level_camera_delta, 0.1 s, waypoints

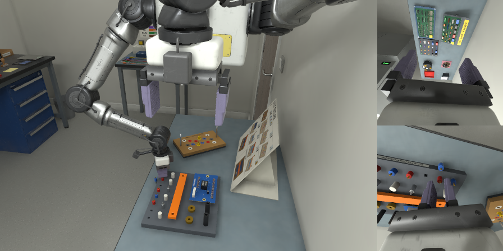R -110 715 852, 0 100 0, -22 0 97, 20. L -4 173 351, 0 100 0, 97 0 -24, 94. Base. Camera 779, 0 50 87, 100 0 0

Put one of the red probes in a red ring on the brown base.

R500521500499499499500 L500500500 B501500500
